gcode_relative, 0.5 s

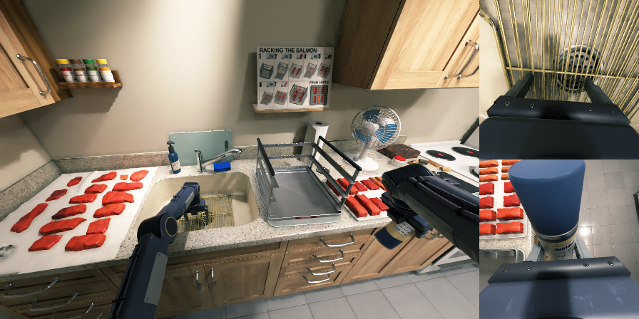R 289 -555 389, 2 -57 -82, -100 -3 0, 53. L 693 147 30, 1 1 -100, 1 -100 -1, 104. Base. Head -8 32. Camera 62 -14 808, 84 -12 -53, -14 -99 0

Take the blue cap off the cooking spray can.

T1 G91 G1 X0.0 Y0.0 Z0.0 A0.0 B0.0 C0.0 S42.7
T2 G91 G1 X0.0 Y-0.3 Z-4.4 A0.0 B0.3 C0.0 S110.0
